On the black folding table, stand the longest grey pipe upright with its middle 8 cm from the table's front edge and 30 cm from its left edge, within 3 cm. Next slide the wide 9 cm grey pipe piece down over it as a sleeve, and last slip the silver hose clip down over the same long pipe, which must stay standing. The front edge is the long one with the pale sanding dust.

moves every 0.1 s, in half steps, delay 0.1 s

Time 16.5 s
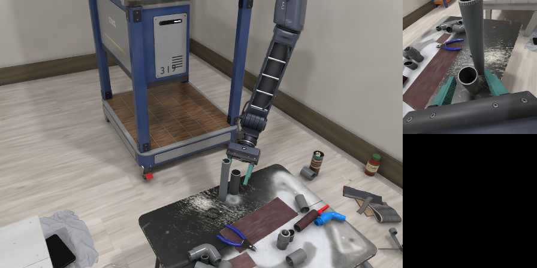C535 R535702469470559425407500537063e572545535

R500500500500500500460
R500500500500500500460
hold
R500500500500500500477
hold
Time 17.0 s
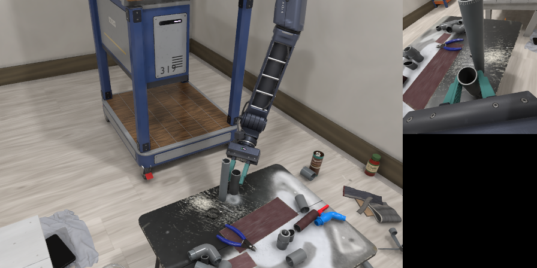C535 R536702469470559425407500537032e572545535

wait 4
R500490500
R500478502
R503458505500494500500
R508440510500488500500e516446508
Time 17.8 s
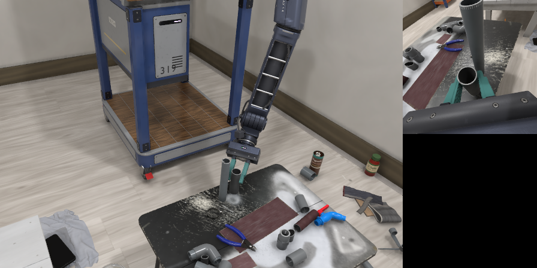C535 R535700470470559425407500537032e572543535

R516422518500474500500e533434531
R523408524500462500500e550432562
R528402528500448500500
R529398524500436500500
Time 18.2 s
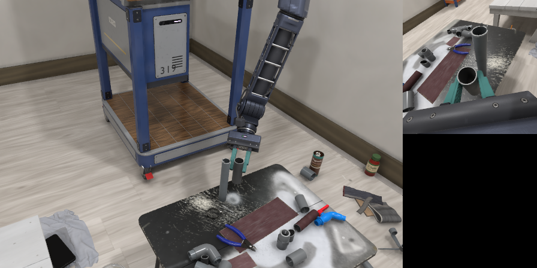C535 R538687473483559421402500520032e578533542

R524400510500428500500
R517406496500426500500e497440489
R509414482500430498500
R502426474500438498500
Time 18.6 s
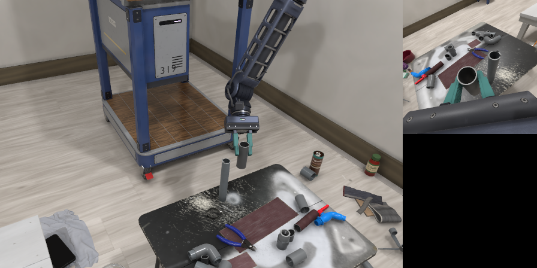C535 R542672473513559421401499483032e580523543

R497442472500452498500
R495460478500466500500
R498476485500480500500
hold
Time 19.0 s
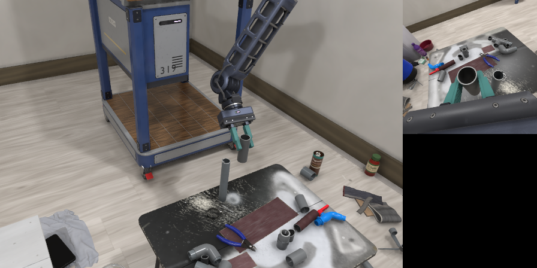C535 R541665469530560426407500462032e577520539

hold
hold
hold
R497486497
R491472494
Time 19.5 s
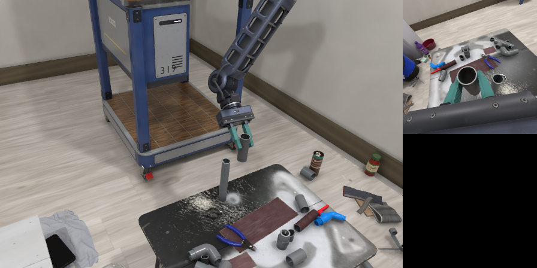C535 R541664469531560426408500461032e577519538

R479454486e488460483
R462444478500500498500
R444452468
R434468461
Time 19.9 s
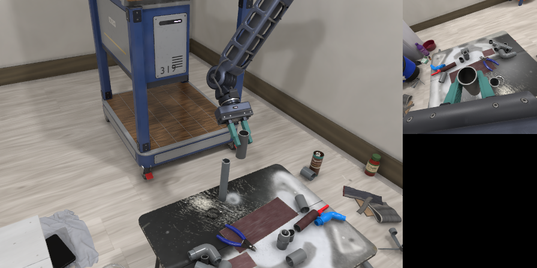C535 R537657466532559426408500461032e575513535

R435492461
R448506468
R466514479e480520472
R482514489e488516483
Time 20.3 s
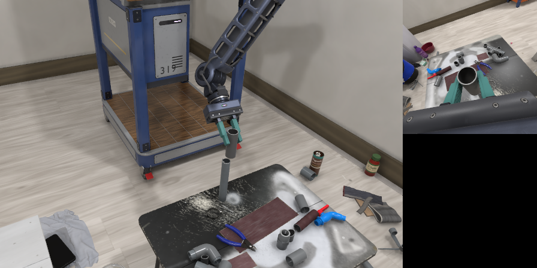C535 R529656461532559426408501461032e570515529

Re494508492
hold
hold
hold
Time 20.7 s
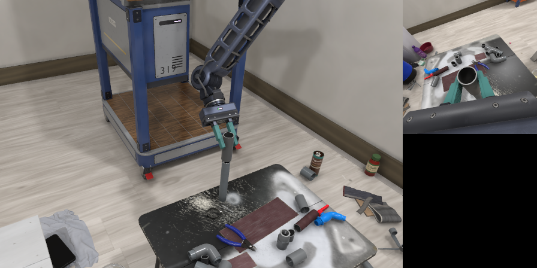C535 R527658460532559426408501461032e570516528

R500502500
R500506500
R500514502
R500524502500500502500
R500544502
R500566500e495562495
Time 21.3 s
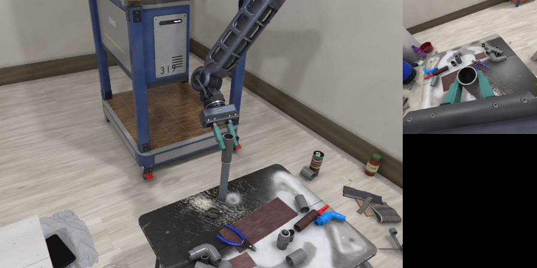C535 R527660460532559426408500461032e570519528

R500590500e488584491
R500610500e484600490
R500622502e481612493
R500628502e478618497
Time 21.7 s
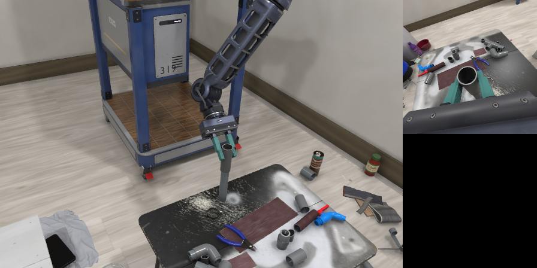C535 R527673460531560426408500461032e568533527

R500628502e476616498
R500622502e473610500
R500604502e473594501
R500584502e477576500
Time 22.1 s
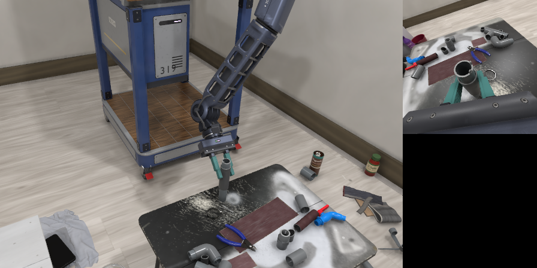C535 R527695460531559426408500461032e564550527

R500556502
R500534502500500500530
R500516500
hold
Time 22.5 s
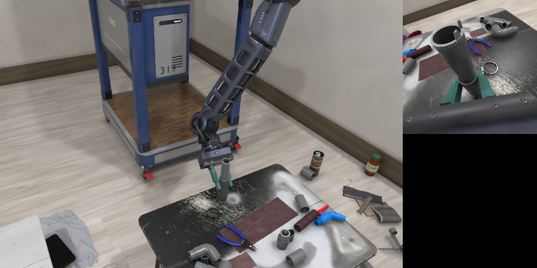C535 R527702460531559426408500461032e562556527

hold
hold
hold
hold
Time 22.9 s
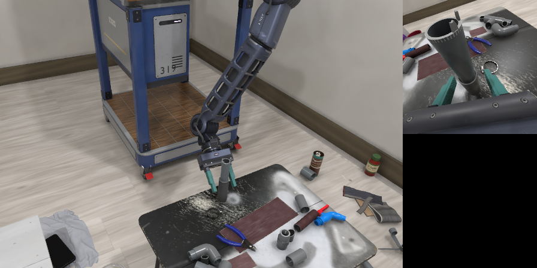C535 R527702460531559426408500461062e562556527

hold
R496498509
R491494520500498500503
R483490537500496500500
R472486547500490500504
R462484546500478500500e497520505
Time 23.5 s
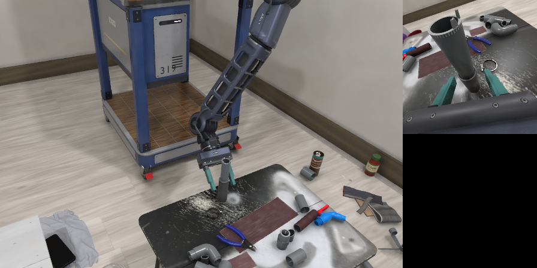C535 R525701465533559427409500459066e563557529

R452484537500464500500e485534500
R451486517500448500500e472554495
R449488498499436498500e461572492
R455492481500426498500e451586492
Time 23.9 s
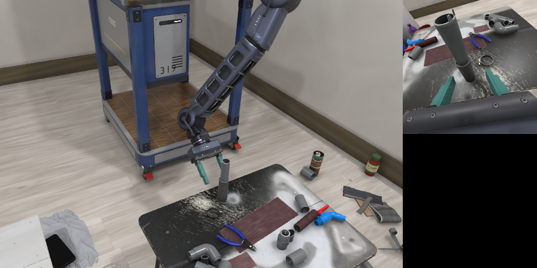C535 R518699469548559435420499440066e560563528

R461494468500422498500e443592490
R472498456500420498500e429574470
R483504446500418500500e414554448
R494508435500418500500e400532423
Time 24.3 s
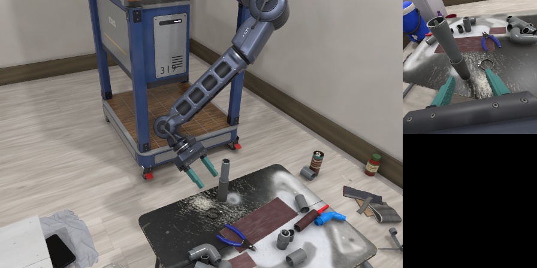C535 R513698464568559457446500416066e551575525

R502512426500420500497e393518418
R509512422500426498500e388506412
R510512426500432500497e391498417
R509510440500446500497e408494432
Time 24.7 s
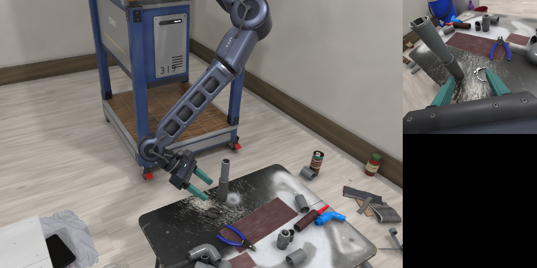C535 R514701451581558492489500401063e534577512

R505506456500460500500e430496452
R503504472e457498473
Re479498486
hold
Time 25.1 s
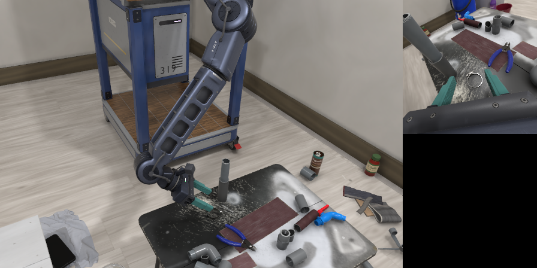C535 R515702446581558506507500400063e526576506

hold
hold
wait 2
R504508501
R508518500498498500500
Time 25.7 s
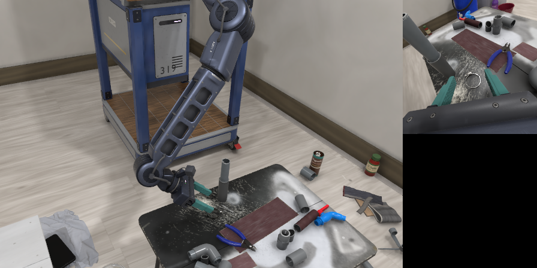C535 R515702445581558506507500400063e525576506

R516534502
R522548501
R524554502
R520552501
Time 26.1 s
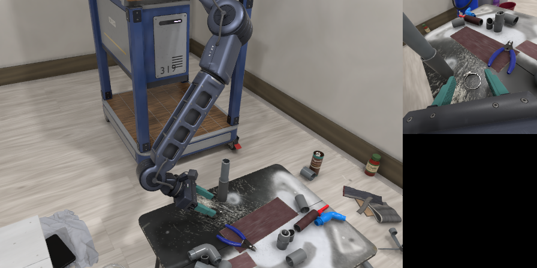C535 R518709446581558506508500400063e523581507

R513540499
R506528500
hold
hold
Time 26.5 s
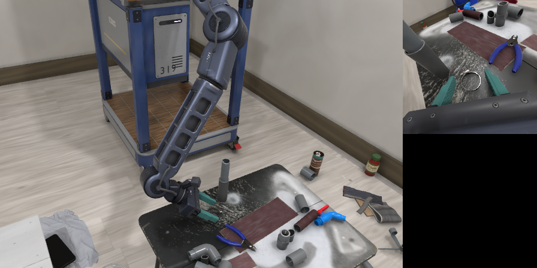C535 R519713446581558506508500400063e521584508

hold
R500500502500500500472
hold
hold
R500500500
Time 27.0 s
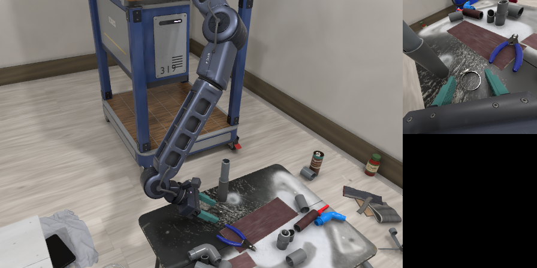C535 R519714446581558506508500400049e521584508

hold
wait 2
R500500500500500502495
hold
hold
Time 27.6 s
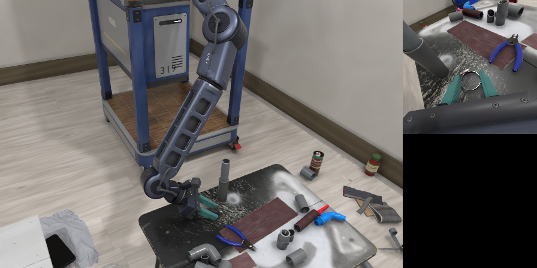C535 R519714446581559506508500400039e521584508

hold
R500488500500502500500
R500472500500504500500
R500444498500512500500
R501420496500524500500
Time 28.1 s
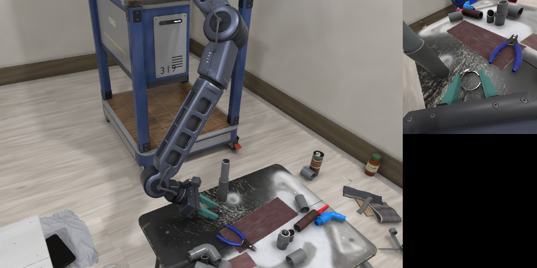C535 R519712446581559505507500400039e523582508

R498402493500542500500
R496392493500560500500
R495386495500574498500
R495382497500582498500
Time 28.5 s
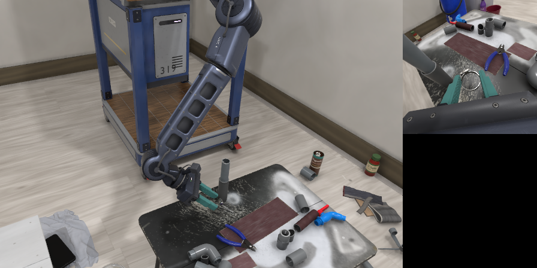C535 R519697444580559487484499401039e534564505

R495376503500584500500
R498372510502586500500
R505376528502586500500
R515386547502586500500
